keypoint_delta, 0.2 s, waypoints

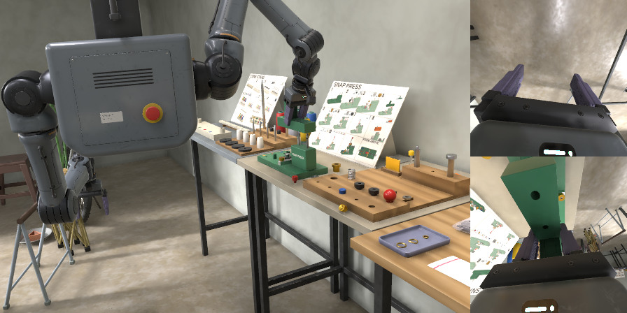R 185 287 1478, -17 91 38, -91 0 -41, 44. L -583 595 1513, 0 100 0, -98 0 -19, 94. Base. Camera 1268, -2 26 96, 100 7 0

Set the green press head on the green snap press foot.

R501498500492501497510501505 L500500500 B500500500
